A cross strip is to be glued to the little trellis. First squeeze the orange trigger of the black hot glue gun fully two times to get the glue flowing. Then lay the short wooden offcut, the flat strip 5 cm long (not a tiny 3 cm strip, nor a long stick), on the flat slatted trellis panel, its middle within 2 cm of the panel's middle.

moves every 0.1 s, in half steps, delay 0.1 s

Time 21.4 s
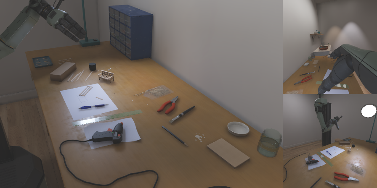C530 R436574509575565493520467408116t519487648i527625649m505626650r484626645e324600504

hold
Rm500498500
Ri497500500m500477498r500488501
Ri495500500m501448482r500451492
Ri493500499m502435455r502429465
Rm502451449r503438437
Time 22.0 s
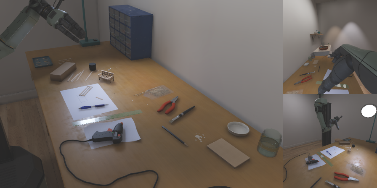C530 R436574509575565493520467408093t519487648i523624649m506574632r483578637e324600504

Rm502478463r503470443
hold
Rm501498492r500500491
Ri499500500m500500494r500500498
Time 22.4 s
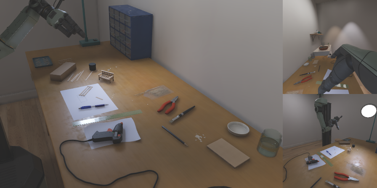C530 R436574509575565493520467408081t520487647i520621650m508552594r486548581e324600504

R506510481502502503500t500503501i500497500
R515526452506504508500t500507501i500494500
R520538429508506511500t500510501i500491500
R523544416508508514500t500511501i500491500
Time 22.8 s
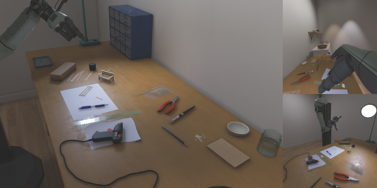C530 R438579500572569493518472406071t520494649i520614650m508553590r486548580e325600500

R524548414508508514500t500511500i500495500
R525550415509508513500t500504500i500497500
R525552415508508514500t500503500
R528552416508510514500t500501500i500497500
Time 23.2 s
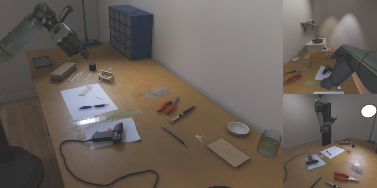C530 R444591481563577494516480403060t520502649i520608650m508553590r486548580e328600493

R529552417508510514500t500509500i500490500m500500497r500500497
R529554417508510514500t500502500i499500500m500499500r500500499
R529556420507510513500t500506500i500495500m500500499
R530558422505510514500t500497500i500506500m500500501r500500502
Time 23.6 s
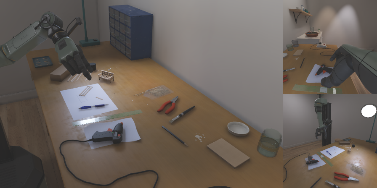C530 R450604463554584495510488401053t520507649i519604650m508552589r486548579e334598487

R531560423506510515500r500500501
R532564428506510515500m500500501
R534568434505510514500
R535572440505510514500
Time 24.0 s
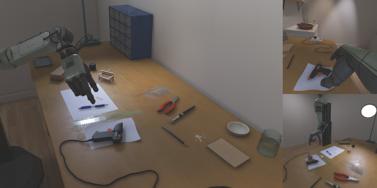C530 R456619446544590496504493400056t520505649i520608650m508552589r486548580e343593481

R533572454504510512500
R530566471503510510500
R519546486502506506500
R509518499
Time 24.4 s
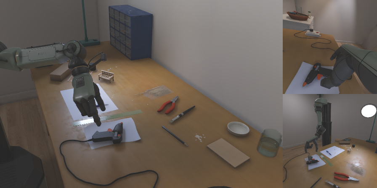C530 R462633439536593496497497400057t520505649i520608650m508552590r486548580e352586478

R501502502500500500500
hold
Rt500499500i500501500
R506514498t500502500i500497500
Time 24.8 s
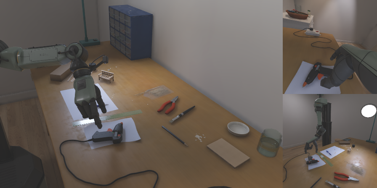C530 R462633439536593496497497400057t520505649i520608650m508552590r486548580e353586478

R515538494
R521556492500498500500t500513500i501487500m500500497r500500497
R523564494t500501500i500499500m501500500r501500500
R521556495t500503500i500496500m501500500r501500500
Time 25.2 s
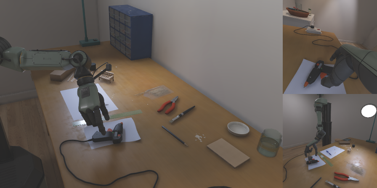C530 R467645437536593496498497400045t520512649i520599650m508552588r487548578e358582477

R515542497t499496500i499505500m500500502r500500502
R507524500
R502508499
hold
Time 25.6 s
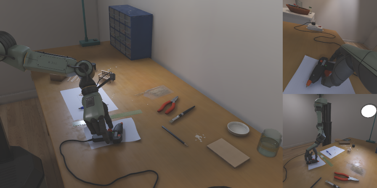C530 R469651437536593496498497400051t519509649i519604650m508552590r487548580e362578477

hold
Rt500498500i500502500
Rt500502500i500498500
Rt500506500i500495500
Rt500509500i500491500
Rt500509500i500490500
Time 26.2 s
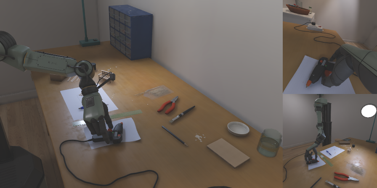C530 R469651437536593496498497400044t519513649i519600650m508552590r487548580e362578477

Rt500509499i500490499
Rt500509499i500489499
Rt500498500i500498500
Rt501509499i502488499m500500498r500500498
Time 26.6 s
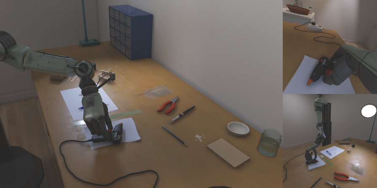C530 R469651437536593496498497400036t519518649i519593650m508552590r487548580e362578477

Rt502522496i504477495m500499496r500500496
Rt502531493i504470492
Ri503474493m500500496r500500496
Rt502530493i503473493m500500496r500500497
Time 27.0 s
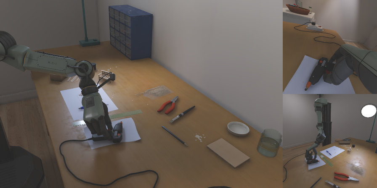C530 R469651437536593496498497400025t519525648i520584648m508552586r487548576e362578477

Ri504474493m500500496r500500497
Rt503529493i504473493m500500496r500501497
Rt503527493i504474493r500501497
Rt501513498i502488498m500500499r500500499
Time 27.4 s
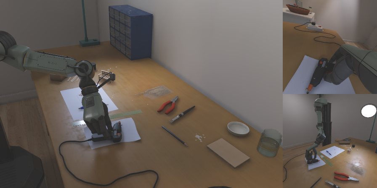C530 R469651437536593496498497400024t519525648i520584649m508552581r487549572e362578477

Rt500500499i500500499m500500502r500499502
Rt500499500i500501500
hold
Rt500502500i500497500
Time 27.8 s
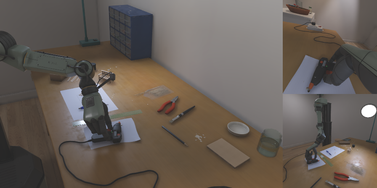C530 R469651437536593496498497400033t519519648i519590650m508552582r487548574e362578477

Ri500497500
Rt500499500i500501500m500500501r500500501
Rt501499500i501503500m500500504r500500503
Rt501499500i501504500m500500505r500500504
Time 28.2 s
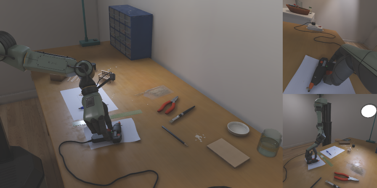C530 R469651437536593496498497400035t519518648i519591650m508552584r487548575e362578477

Rt501499500i501504500m500500505r500500504
Ri500502500r500500503
Rm500501502
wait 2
Rt500502500i500498500
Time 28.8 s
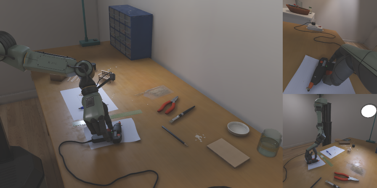C530 R469651437536593496498497400037t520517648i520594650m508553589r487548579e362578477

Rt500506500i500495500
Rt500509500i500492500
Rt500507500i500490500
Ri500494499
Rt501517497i502483497m500500497r500501497
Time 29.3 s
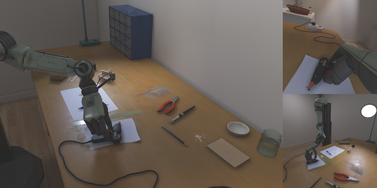C530 R469651437536593496498497400033t519520649i519590650m508553589r487548579e362578477

Rt502529493i504473493m500500496r500500496
Rt502530493i504472493
Rt502530492i504471492m500500496r500500497
Rt502529492i504472492m500500496r500500497
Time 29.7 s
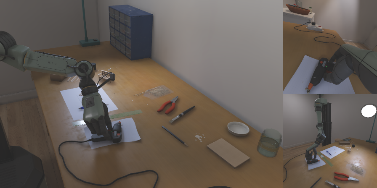C530 R469651437536593496498497400024t520526648i520585649m508553585r487548575e362578477

Rt502529492r500500497
Rm500500496r500501497
Rm500500496r500501497
Rt502528493i504473493
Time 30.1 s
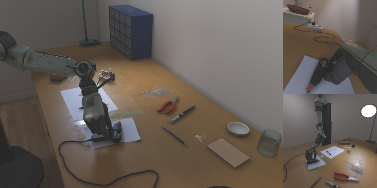C530 R469651437536593496498497400024t520526648i520585649m508553580r487549571e362578477

Rt501516497i502486498m500500499
Rt501504501i500505503m500500503r500499501
Rt500478503i499528502m500500507r500499505
Rt499464500i500535499m500500507r500499507
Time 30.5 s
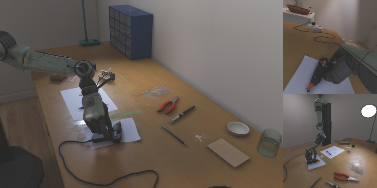C530 R469650437536593496498497400033t520522650i520596653m508553582r487549572e362578477

Rt499467498i500526497m500500507r500499507
Rt500479496i500515496m500500505r500500505
hold
hold
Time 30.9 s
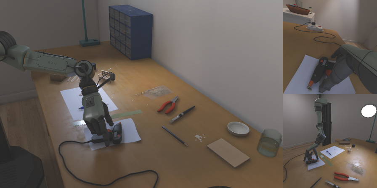C530 R469651437536593496498497400081t519489648i520624649m508553589r487548579e362578477

hold
Rt500499500
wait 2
R496488501500498500500t500507502i500498501
R491474501497494500500t500510501i500495501
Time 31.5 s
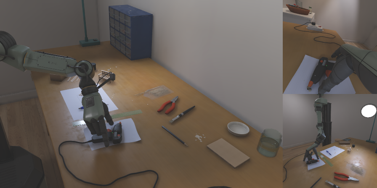C530 R469649437536593496499497400082t519488648i520624649m508553589r487548579e361579477

R486464501493484500500t500511501i500491501
R484458505491476501500t500510500i500490501
R483462515490472500500t500510499i500490500
R484472526488468501500t500511500i500490500
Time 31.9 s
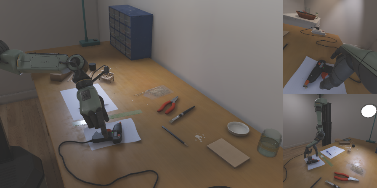C530 R465641438536593496515490402062t520502649i520612650m508553589r487548579e350588477

R486480535487466502500t500510498i500489500
R489484540486466501500t500510492i500489494
R491488541486466501500t501512484i500489489
R491492541487466502500t502510482i502490484
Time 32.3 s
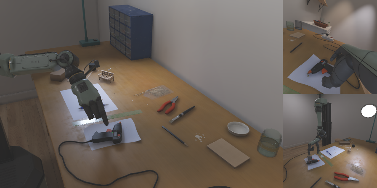C530 R463637447536593495540480410039t520517641i520597645m508553589r487548579e340595480

R492494543488464501500i502491486
R492494543488464501500t501506494i502491491
R491494541488466501500t501508498i502490496
R492494543487466499500t500510499i501491499
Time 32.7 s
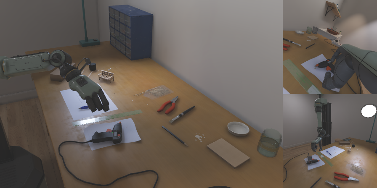C530 R461636456536593496563473427025t522526629i522585630m508553589r487548579e332599481

R492496543487466499500t500508500i501490500
R492498543488466501500i500495500
R492500543487466502500t500505500i500495500
R492498543487464502500t500506500i500496500
